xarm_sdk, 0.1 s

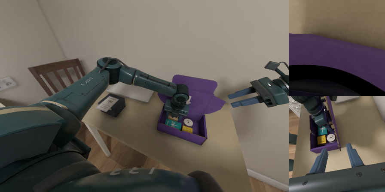R 552 -145 195, -8 70 -71, 99 10 0, 46. L 496 64 20, 20 2 -98, 11 -99 0, 54. Base. Camera 104 41 470, 68 37 -64, 48 -88 0
right.set_servo_cartesian([552.5, -145.5, 194.7, -179.8, -44.8, 95.8])
right.set_gripper_position(354)
left.set_servo_cartesian([496.3, 63.7, 19.6, 179.9, -11.7, 6.3])
left.set_gripper_position(421)
base.move(0.0, 0.0, 0.0)

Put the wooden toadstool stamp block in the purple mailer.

right.set_servo_cartesian([552.6, -145.5, 195.0, -179.8, -44.8, 95.8])
left.set_servo_cartesian([496.4, 63.7, 19.6, 179.8, -11.6, 6.3])
left.set_gripper_position(537)
